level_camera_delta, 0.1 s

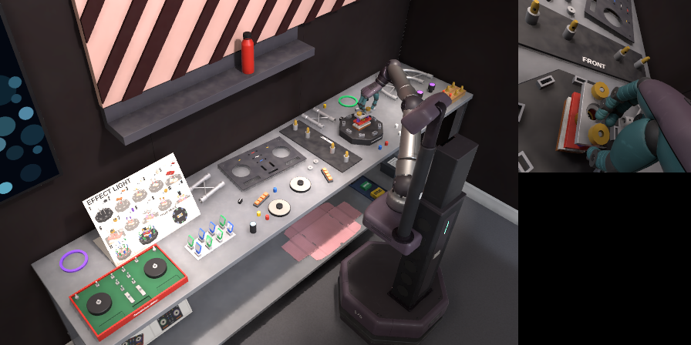R 546 1446 2107, 0 100 1, -95 1 -31, 33, tips 15 22 124, 24 71 125, 6 71 125, -10 40 66, -21 39 59. Base. Camera 1588, -1 67 75, 100 1 0

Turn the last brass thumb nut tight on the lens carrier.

R502501499499487500501t500500500i500500500m500500500r500500500l500500500 B500500500
